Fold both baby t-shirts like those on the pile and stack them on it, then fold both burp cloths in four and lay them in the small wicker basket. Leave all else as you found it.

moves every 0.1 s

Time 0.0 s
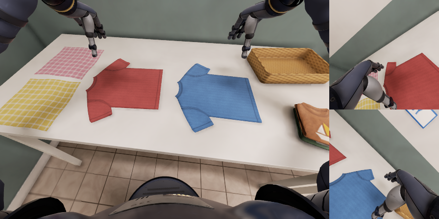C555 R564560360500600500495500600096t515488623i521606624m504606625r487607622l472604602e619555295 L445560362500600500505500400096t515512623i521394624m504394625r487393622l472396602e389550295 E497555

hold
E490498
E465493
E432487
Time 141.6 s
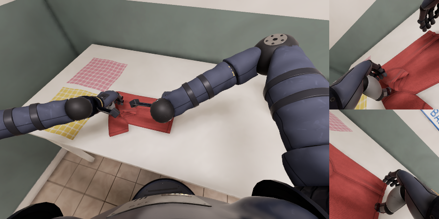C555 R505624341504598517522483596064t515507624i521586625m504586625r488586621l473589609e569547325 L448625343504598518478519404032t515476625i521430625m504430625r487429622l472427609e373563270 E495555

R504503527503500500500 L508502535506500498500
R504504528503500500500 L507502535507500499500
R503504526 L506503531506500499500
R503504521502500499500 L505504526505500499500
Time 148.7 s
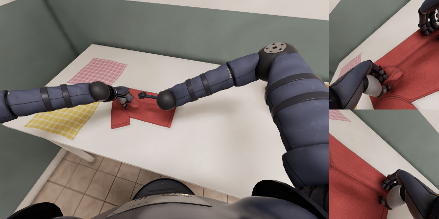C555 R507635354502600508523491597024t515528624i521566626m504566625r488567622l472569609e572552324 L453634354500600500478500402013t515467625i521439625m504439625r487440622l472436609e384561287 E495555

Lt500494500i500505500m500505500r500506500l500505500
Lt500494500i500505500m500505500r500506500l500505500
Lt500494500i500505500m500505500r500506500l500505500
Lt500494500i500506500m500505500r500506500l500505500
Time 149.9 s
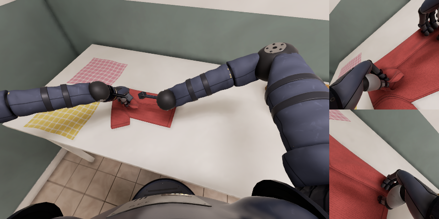C555 R507635354502600508523492597024t515527624i521566626m504566625r488567622l472569609e572552324 L453634354500600500478500402000t515459626i521447627m504448626r487453621l473451609e384561287 E495555

hold
hold
hold
hold
hold
hold
hold
hold
Rt500498500
hold
hold
hold
hold
hold
hold
hold
hold
hold
Rt501498501
hold
hold
hold
hold
hold
hold
Rt500498500
hold
hold
hold
hold
hold
hold
hold
hold
hold
hold
hold
hold
hold
hold
hold
hold
Rt500499501
hold
hold
hold
Rt500498500
hold
hold
hold
hold
hold
Rt500498500
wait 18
R500501501t500493501i500506500m500505501r500505500l500505500 L501497500501500500500t503471489i499517494m500507497
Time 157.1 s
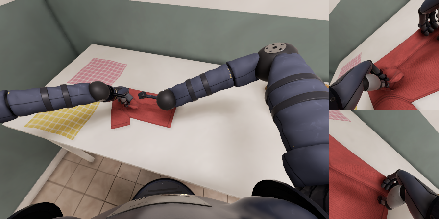C555 R507635354502600508523492597024t515527624i521566626m504566625r488567622l472569609e572552324 L453634354500600500478500402000t515459626i521447626m504449626r487453621l473451609e384561287 E495555

R501501502t500483500i500514499m500513500r500513500l500512500 L501493501t505461482i498522491m501509495
R501501502t500477500i500516500m500515500r500515500l500516500 L500490503501500500500t505459480i497523490m501510494
R501501503499500501500t500478499m500511500r500511500 L501488504502500499500
R501502503t500483499 L502488506503500499500
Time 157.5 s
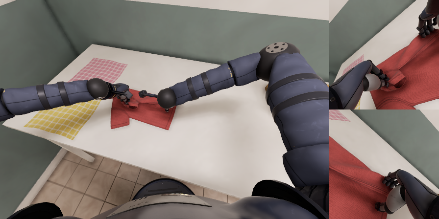C555 R507635355501600507523493597060t515507624i521582626m504581625r487582622l472585610e573552324 L454630356501600503478503403000t514458626i522447626m504449626r487453621l473451609e383560287 E495555

R501502503m500502500 L502488507503500500500
R501501502t500496500m500499500r500498500l500498500 L502490509503500500500
R501501502499500500500t500511501i500496500m500497500r500494500l500493500 L503492510503500499500
R501501503t501523499i500491499m500495499 L503493512503500499500
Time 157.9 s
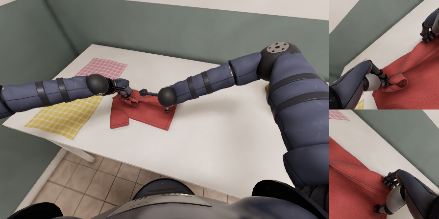C555 R507635356501600506523494597059t515506624i521580626m504580625r487579622l472581610e573552324 L455625360502600507478507403000t514458626i522447626m504449626r487453621l473451609e384559288 E495555

R501501504t502532496i500486498m500493498 L504494513504500499500
R501501504500500500500t501523497m500493499r500495500l500496500 L504496513504500499500
R501500503t500510499i500492500m500492500r500491500l500492500 L503498512503500499500
R501499503t499499501m500493500r500490500l500490500 L503499510502500499500
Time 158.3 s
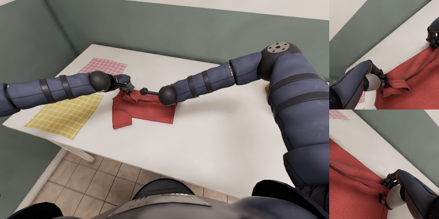C555 R508636357501600505523494597023t516532622i521567624m504571624r487571622l472573610e573552324 L456624366503599512478512403000t514458626i522447626m504449626r487453621l473451609e386559289 E495555

R501500503499500500500t499496501m500495500r500491500l500491500 L503499507502500500500e503497504
Rt499496501i500498500m500496500r500493500l500493500 L501499504502500500500e503499503
R500500500t499497501m500497501r500495500
Rt500497501l500497500 L500501500
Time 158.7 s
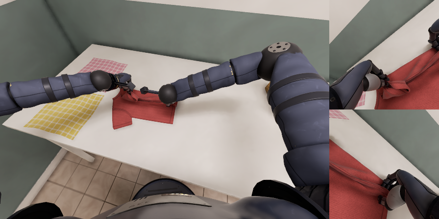C555 R508636358501600505523495597024t515527623i521565625m504566625r487563622l472565610e573552324 L457624367503599514478514404000t514458626i522447626m504449626r487453621l473451609e387559290 E495555

Rr500498500l500498500
Rm500498500r500498500l500498500
hold
Rt500499500
Rr500499500l500499500
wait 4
Rt500499500
hold
hold
Rt500499501i500500501
R500500500
hold
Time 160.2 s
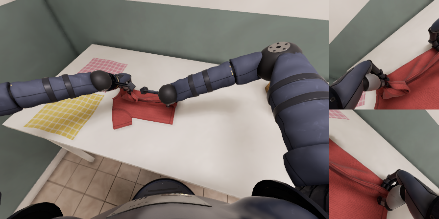C555 R508635358501600505523495597025t515525624i521565626m504565625r488560622l472562610e573552324 L457624367503599514478514403000t514458626i522447626m504449626r487453621l473451609e387559290 E495555

Rt500501500i500499500m500499500r500499500l500499500
Rm500498500
Rr500498500l500498500
hold
Ri500499500
Rt500501500
hold
Rm500499500
hold
Rt500501500i500499500
Rr500499500l501499500
hold
Rt500501500i500498500m500499500
hold
Rt499502500r500499500
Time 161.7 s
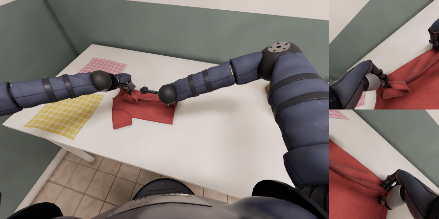C555 R508635358501600505523495597021t515527624i520563626m504562625r488556622l473559610e573552324 L457624367503599514478514403000t514458626i522447626m504449626r487453621l473451609e387559290 E495555

Rm500499500l500499500
hold
Ri500498499m500498500r500499500
Rt500502500l500499500
hold
hold
Rr500499500
hold
Rm500499500l500499500
hold
Ri501499500
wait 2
Ri500499500
Rm500499500
Rt500502500
Ri500499500
Rm500499500r500499500
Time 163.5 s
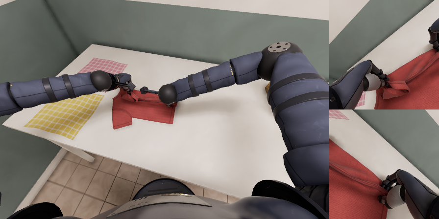C555 R508635358501600505523495597016t515529625i521560625m504559626r488554622l473556610e573552324 L457624367503599514478514404000t514458626i522447626m504449625r487453621l473451609e387559290 E495555

Ri500498500m500498500l500499500
Rt500502500
Rr500499500
Rt500503500i500498500r500499500l500499500
Rm500498500r500498500
Ri500498500l500498500
Rt500503499m500498499r500498500
Ri500497499m500498499l500498500
hold
Ri500498500
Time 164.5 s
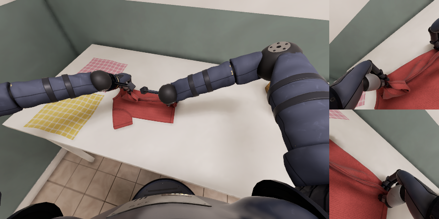C555 R508635358501600505523495597010t515532624i521557626m504556625r488551622l473552610e574552324 L457624367503599514478514403000t514458626i522447626m504449625r487453621l473451609e387559290 E495555

hold
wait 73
R500500500 L500498502
R500499500 L500496504
R500497500m500499500 L501494506
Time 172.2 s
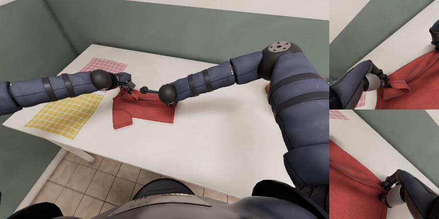C555 R508635358501600505523495597010t515532624i521557626m504556625r488551622l473552610e574551324 L457623368503599514478514403000t514458626i522447626m504449625r487453621l473451609e387559291 E495555

R500495500 L502493507499500500500
R500493500 L502492508
R500492500m500499500 L501491510
R500490500501500500500 L501492511
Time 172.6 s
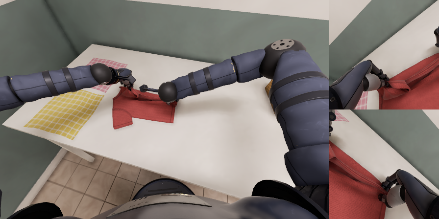C555 R508632357501600505522495597008t515533624i521556626m504555625r488551622l473552610e574550324 L458620372503599513478513403000t514458626i522447626m504449625r487453621l473451609e389557293 E495555

R501489500t500501500 L502493512499500500500
R502487499r500499500 L503493512499500501500
R502486498t500501500 L503493513499500501500
R503485496501500500500l500499500 L502494512499500500500
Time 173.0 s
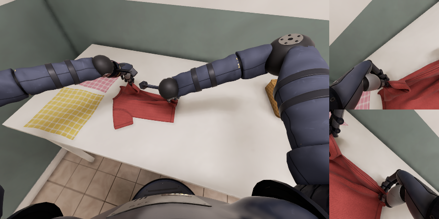C555 R508627357501600506522494597007t515533624i521556626m504555625r488550622l473552610e576546323 L459617377502599511478511403000t514458626i522447626m504449625r487453621l473451609e392555296 E495555

R504484496i500499500 L502495512499500500500e508493507
R504485496501500499500 L502497511499500500500
R505487496501500499500t500501500m500499500 L502497510499500500500
R504489497502500500500t500495500i500510500m500510500r500512500l500515500 L501498508
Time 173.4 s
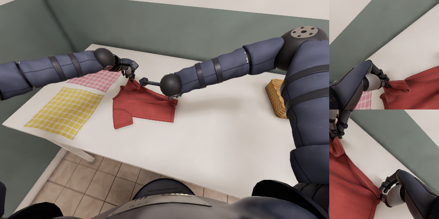C555 R510620355502600508522492597006t516534624i521555626m504555625r488550622l473551610e578542322 L459615382503600509478509403000t514458626i522447626m504449625r487453621l473451609e396553299 E495555

R503491497t499486500i500518500m500514500r500523500l499522500 L501499506
Rt500479500i500522500m500524500r500526501l500528500
Rt500482500i500519500m500517500r500523500l500519500 L500500501
Rm500514500r500513499l501511499 L500500500
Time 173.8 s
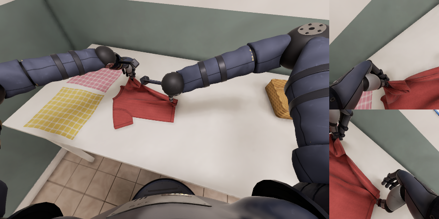C555 R511618355502600509522491597047t515515624i521578626m504577625r487577623l472580610e580541322 L460614384502600509478509403000t514458626i522447626m504449625r487453621l473451609e397553300 E495555

Rm500506500l501505499 L500500500499500500500
hold
hold
hold
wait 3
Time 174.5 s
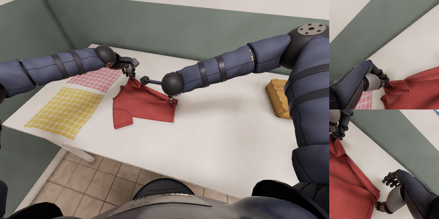C555 R511618355502600509522491597057t515511624i521583626m504583625r487583621l473585609e580541322 L460614384502600508478509403000t514458626i522447626m504449625r487453621l473451609e397553300 E495555

R497499502t500508500i500495500m500494500r500494500l500494500
R494499506t500514500i500488500m500488500r500488500l500488500
R491500508t500513500i500488500m500488500r500488500l500488500
R490501509499500500500t500501500i500498500m500499500r500494500l500495500
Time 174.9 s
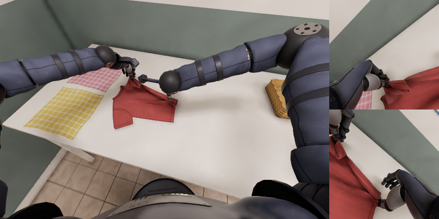C555 R509618357502600508522491597035t515522624i521572626m504572625r487573622l473574609e577541322 L460614384502600508478509403000t514458626i522447626m504449625r487453621l473451609e397553300 E495555

R489502510t500508499i500495499m500498500r500495500l500496500
R489502511t500501500i500496500m500496500r500497500
R489503511t500503500m500495500
R488504510t500505499i500497499m500498499
